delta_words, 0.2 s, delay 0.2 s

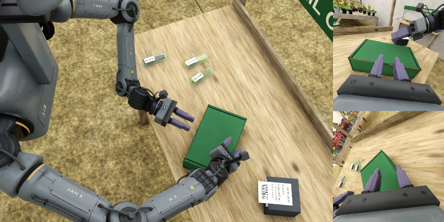R 214 1167 496, 42 56 71, 63 38 -68, 44. L 60 1173 592, 89 23 -39, -40 0 -92, 30. Base. Camera 1289, -2 88 48, 100 2 0

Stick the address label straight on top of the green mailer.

R right 8 down 5 near 24 tipaway 10 cw 13 tipleft 4 close 13 L right 6 up 3 tipaway 2 tipleft 3 close 6 B500500500
